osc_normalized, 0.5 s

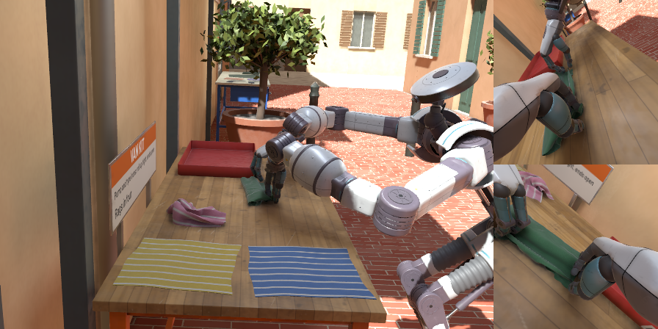R 812 -99 880, 4 0 -100, 97 22 4, 17, tips 21 39 154, 30 77 154, 6 77 154. L 782 127 873, 1 -3 -100, -22 98 -3, 24, tips 21 -34 154, 30 -79 155, 6 -78 155. Base. Camera 881 1900 1459, 0 -97 -26, -100 -2 4

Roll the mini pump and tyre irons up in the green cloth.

[0.002, -0.001, 0.195, -0.008, 0.009, 0.046, 0.54, 0.001, -0.027, 0.001, 0.000, 0.027, -0.002, 0.000, 0.026, -0.001, 0.002, 0.022, 0.259, 0.022, 0.003, 0.228, 0.42, 0.000, -0.005, -0.001, 0.000, -0.036, 0.000, 0.000, -0.030, 0.000, 0.000, 0.000, 0.000]
